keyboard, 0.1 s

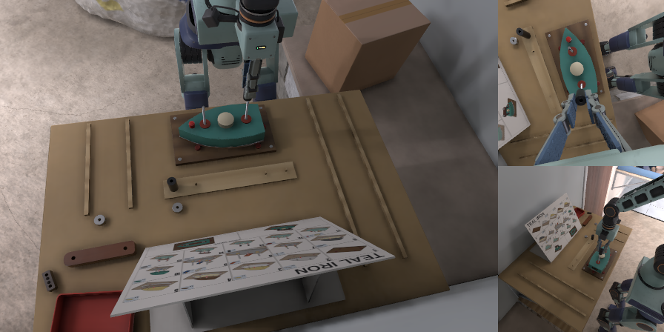R 41 555 489, 0 100 -1, -20 0 98, 20. Base. Camera 747, 7 89 46, 100 -7 0

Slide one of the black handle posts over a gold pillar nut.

> f1 x10
